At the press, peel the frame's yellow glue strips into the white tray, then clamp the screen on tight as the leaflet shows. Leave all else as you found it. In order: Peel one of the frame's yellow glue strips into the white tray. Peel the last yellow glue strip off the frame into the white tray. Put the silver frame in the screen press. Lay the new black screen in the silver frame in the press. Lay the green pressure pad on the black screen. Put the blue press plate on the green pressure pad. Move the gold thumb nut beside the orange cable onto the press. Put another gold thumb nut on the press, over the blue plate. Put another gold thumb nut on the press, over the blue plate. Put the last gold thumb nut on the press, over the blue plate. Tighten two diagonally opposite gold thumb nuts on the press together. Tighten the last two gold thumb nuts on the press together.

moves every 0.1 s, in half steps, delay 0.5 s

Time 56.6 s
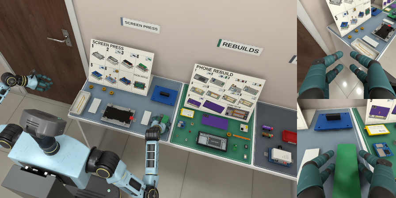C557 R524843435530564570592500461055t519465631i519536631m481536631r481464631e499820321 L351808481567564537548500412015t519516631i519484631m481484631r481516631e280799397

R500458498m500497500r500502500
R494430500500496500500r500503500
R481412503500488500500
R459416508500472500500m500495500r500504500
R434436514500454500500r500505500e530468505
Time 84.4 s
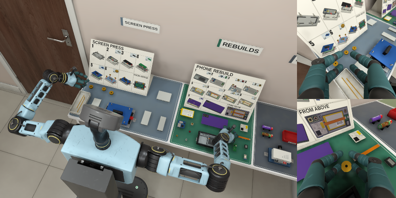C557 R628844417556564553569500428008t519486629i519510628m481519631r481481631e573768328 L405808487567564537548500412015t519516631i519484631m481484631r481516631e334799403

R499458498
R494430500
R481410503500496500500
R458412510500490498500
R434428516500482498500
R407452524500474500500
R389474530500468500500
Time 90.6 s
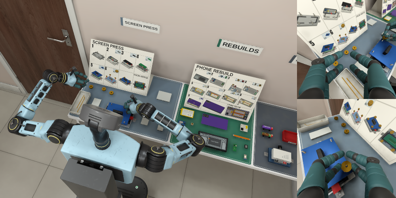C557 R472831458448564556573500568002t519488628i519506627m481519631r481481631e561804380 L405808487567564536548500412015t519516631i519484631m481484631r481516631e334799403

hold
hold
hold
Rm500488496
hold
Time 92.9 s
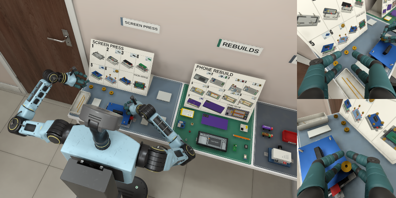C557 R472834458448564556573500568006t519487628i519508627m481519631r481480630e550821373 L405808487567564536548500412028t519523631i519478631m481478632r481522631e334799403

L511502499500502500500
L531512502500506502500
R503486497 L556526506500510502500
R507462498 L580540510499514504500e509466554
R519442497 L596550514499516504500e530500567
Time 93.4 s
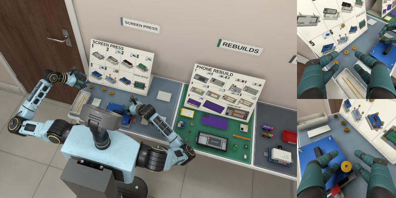C557 R472834458448564556573500568038t519473631i519527631m481527631r481472631e550821373 L405808487567564536548500412038t519527631i519473631m481473631r481527631e334799403

R540432498500504500500 L605554516499518506500e556542574
R565438496500506500500 L612558514499520506500
R594450497500508500500 L612560514499520506500
R615464494500510500500 L601562509499520506500
R630470494500512500500e555458436 L585560507501516504500
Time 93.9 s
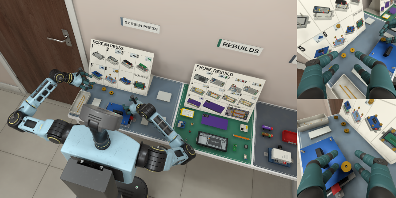C557 R473831458448564556573499568038t519473631i519527631m481527631r481472631e551821374 L414813488568566532542500409038t519527631i519473631m481473631r481527631e334794408

R638472494500512500500e553456431 L565554504501514504500
R639470496500514500500 L547544504501510502500
R639470496500514500500 L531532502
R641472496500514500500 L516518500500504500500
R639472496500514500500
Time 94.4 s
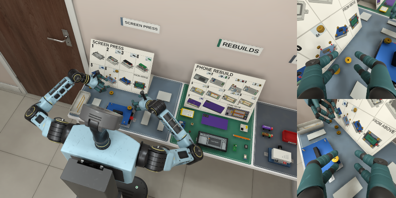C557 R489820458451564559577500564038t519473631i519527631m481527631r481472631e559814371 L436826492569569521530499404038t519527631i519473631m481473631r481527631e348805422

R639472496500514500500
R631472496500512498500
R616476496500512498500
R598480496500510498500
R575484496500508500500
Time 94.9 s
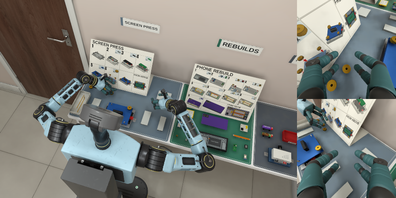C557 R519814458456564563582500557038t519473631i519527631m481527631r481472631e569803356 L444834493570570517524500403038t519527631i519473631m481473631r481527631e356810426

R550488496500506500500
hold
R511496499
hold
R499500498
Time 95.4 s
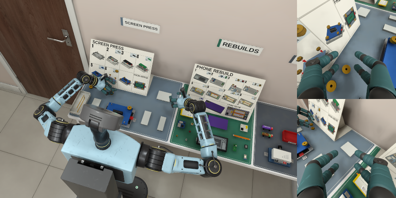C557 R544809457462564567587500550038t519473631i519527631m481527631r481472631e573793347 L444834493570570517523500403038t519527631i519473631m481473631r481527631e356810426

hold
hold
hold
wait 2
R497498497 L498498500
hold
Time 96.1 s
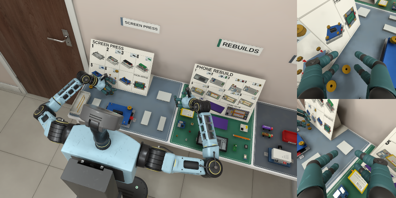C557 R550809457463564567588500548038t519473631i519527631m481527631r481472631e574792346 L444834493570570517523500403038t519527631i519473631m481473631r481527631e356810426

hold
R499500498
hold
L499500498
L499502498
L497518497
L497536497
L497548497
L499548498502498500500
L499536498
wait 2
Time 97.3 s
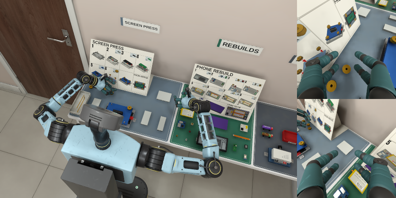C557 R549809457463564567588500548038t519473631i519527631m481527631r481472631e574792346 L444835493570570517523500403038t519527631i519473631m481473631r481527631e356811426

hold
hold
Lt500495500i500510500m500506500r500490500
hold
Lt500494500i500505500r500495500
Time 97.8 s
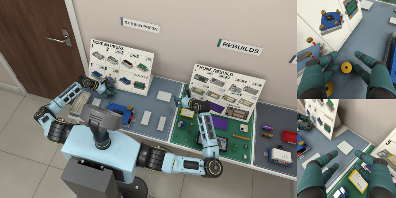C557 R549809457463564567588500548038t519473631i519527631m481527631r481472631e574792346 L444844492569570517524500403038t519527631i519473631m481473631r481527631e356813424

Lt500494500i500505500m500506500r500495500
Lt500497500i500501500m500503500r500499500
Lt500497499i500506498m500506498r500493498
Lt500496498i500510496m500510496r500488496
Lt500494497i500513495m500514495r500485494
Lr500486495
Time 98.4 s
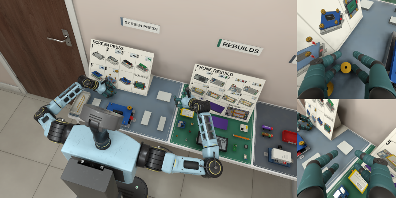C557 R549809457463564567588500548038t519473631i519527631m481527631r481472631e574792346 L444844492569570518524501403024t519521631i519481631m481478631r481520631e356813424

Li500505498
L499486498
L499462498
L499434496
R499498498 L499414487
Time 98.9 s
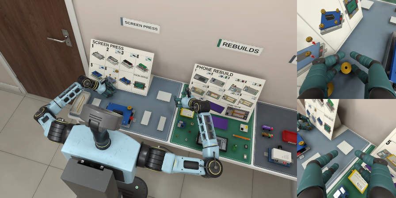C557 R549809457463564567588500548038t519473631i519527631m481527631r481472631e574792346 L444844493569570518524501403007t519514629i519491628m481480631r481518631e356813424

L502410469
L504420445
L507440421498502500500
L509466405
L510492403
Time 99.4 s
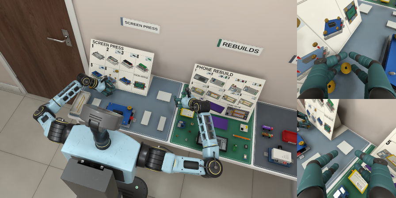C557 R549809457463564567588500548038t519473631i519527631m481527631r481472631e574792346 L444837492569570518524501403002t519513628i519494627m481480631r481518631e356811425

L508516409e470500464
L506534425
L505540446
L503534466
hold
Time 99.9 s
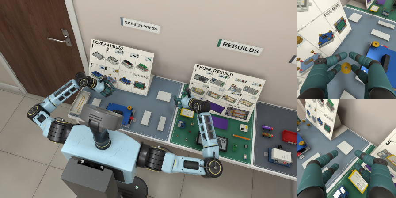C557 R549809457463564567588500548038t519473631i519527631m481527631r481472631e574792346 L445824481569570518524501403002t519513628i519494627m481480631r481518631e350806424

L500510492
hold
hold
hold
L500498498
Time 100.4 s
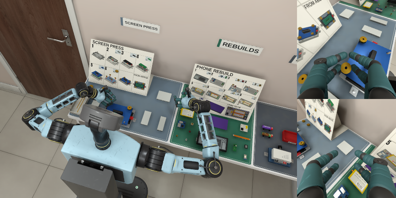C557 R549809457463564567588500548038t519473631i519527631m481527631r481472631e574792346 L447830467569570517524500403002t519513628i519494627m481480631r481518631e345806417

L502500499
L502504499
L500510498
L499512498
L499514498
L499512498
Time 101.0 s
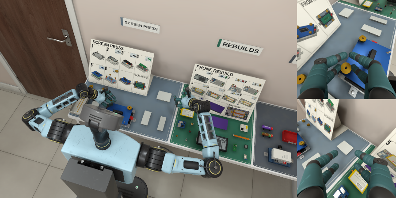C557 R549809457463564567588500548038t519473631i519527631m481527631r481472631e574792346 L447831466570570517523500403002t519513628i519494627m481480631r481518631e345806417

L499512498
hold
hold
hold
hold
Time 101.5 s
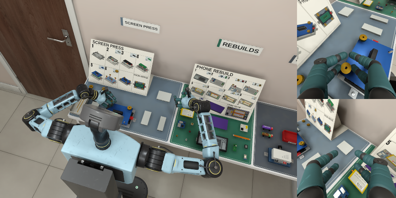C557 R549809457463564567588500548038t519473631i519527631m481527631r481472631e574792346 L447833466570570517523500403002t519513628i519494627m481480631r481518631e345807416

Lt500503501i500495502m500508497r500492497
Lt500510502i500486504m500499499r500502499
Lt500514503i500480504m500493500r500508500
Li500482503m500493500r500509500
Lm500493501
Lm500497500r500504500
Lr500501500
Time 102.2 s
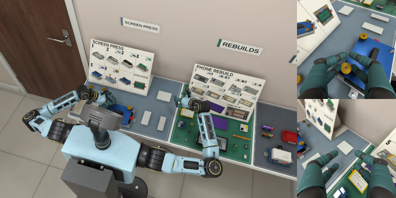C557 R549809457463564567588500548038t519473631i519527631m481527631r481472631e574792346 L447834466569570517523500403005t519514629i519493627m481480631r481518631e345808416

Li500499500
hold
L498494500
L497474503500498500500
L493454511500494500500
L484444529500482500500
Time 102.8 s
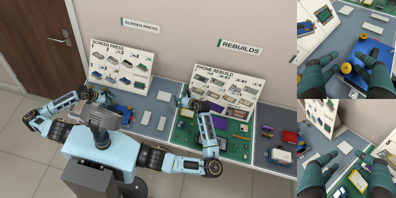C557 R549809457463564567588500548038t519473631i519527631m481527631r481472631e574792346 L447834466569570517523500403038t519527631i519473631m481473631r481527631e345808416

L472450553500468500500
L460466578500454498500
L451484597500444498500
L445500610502434499500
L445514612502428499500
L450532599502432499500
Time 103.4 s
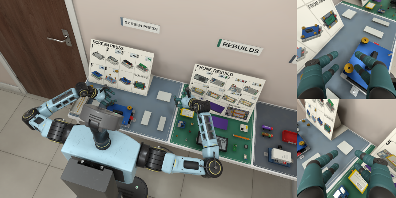C557 R549809457463564567588500548038t519473631i519527631m481527631r481472631e574792346 L446828469568570521529500404038t519527631i519473631m481473631r481527631e345806417

L459544580502440499500
L469548558502452500500
L478542540502464500500
L486528521502478500500
hold
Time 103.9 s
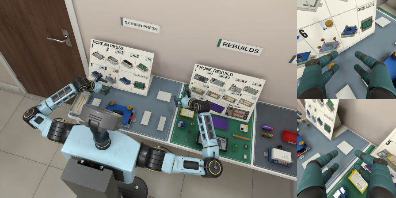C557 R549809457463564567588500548038t519473631i519527631m481527631r481472631e574792346 L435826491554570547566499425038t519527631i519473631m481473631r481527631e346805419

hold
hold
hold
L499520498
L499538496
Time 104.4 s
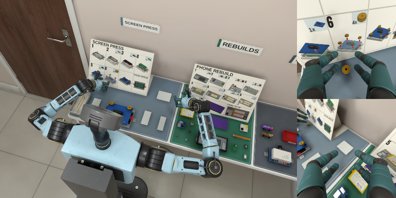C557 R549809457463564567588500548038t519473631i519527631m481527631r481472631e574792346 L429834502539569561585499447038t519527631i519473631m481473631r481527631e350811420

L499550496500498502500
L500546494
L499532496
hold
hold
hold
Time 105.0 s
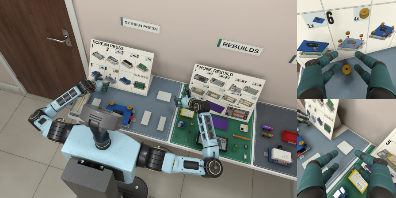C557 R549809457463564567588500548038t519473631i519527631m481527631r481472631e574792346 L429837502538569562585500448038t519527631i519473631m481473631r481527631e351812419

L499500498
hold
Lt500495500i500511500m500510500r500489500
hold
Lt500494500i500505500m500506500r500495500
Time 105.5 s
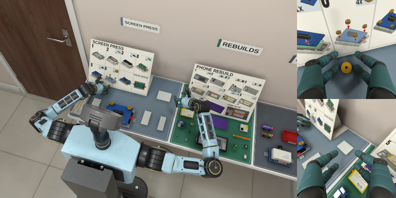C557 R549809457463564567588500548038t519473631i519527631m481527631r481472631e574792346 L429844501537569562586500448038t519527631i519473631m481473631r481527631e351814417

Lt500494500i500504500m500504500r500496500
Lt500494500m500499500r500501500
Lt500498499i500505499m500505499r500494499
Lt500496498i500509497m500510497r500489497
Lt500495497i500512495m500514495r500485495
Li500510496
hold
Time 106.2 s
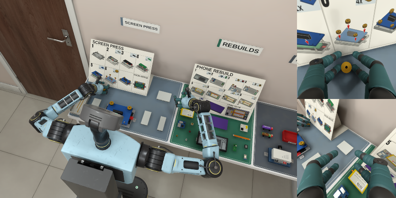C557 R549809457463564567588500548038t519473631i519527631m481527631r481472631e574792346 L429844501537569562586500448024t519520631i519481631m481480631r481520631e351814417

L499484498i500502499e502502500
L499460498e500496506
L502432492502504500500e497486512
L508410484502510500500
L519410464500524500500
